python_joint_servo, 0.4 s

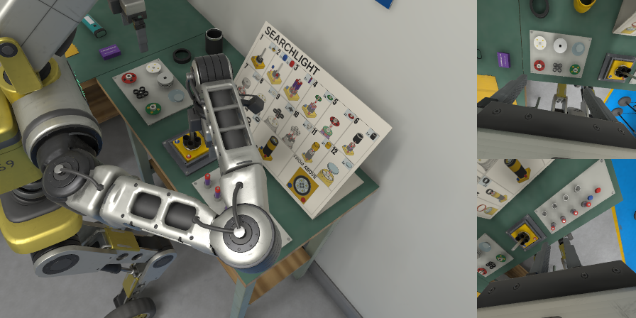R joints 108 55 -87 130 -71 97 -89, 313 -183 197, 0 0 -100, -25 -97 0, 27. L joints 115 63 -89 133 -66 99 -108, 295 215 216, 0 0 -100, 0 -100 0, 110. Torso joints 354. Base. Camera 89 -610 860, 32 46 -83, 87 -49 6
right.servo_j([1.882, 0.965, -1.517, 2.273, -1.235, 1.688, -1.552])
right.gripper.move(0.027)
left.servo_j([2.007, 1.100, -1.560, 2.316, -1.151, 1.725, -1.891])
left.gripper.move(0.110)
torso.move(0.354)
base.move(0.000, 0.000, 0.000)

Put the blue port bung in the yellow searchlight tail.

right.servo_j([1.813, 1.110, -1.578, 2.302, -1.350, 1.652, -1.380])
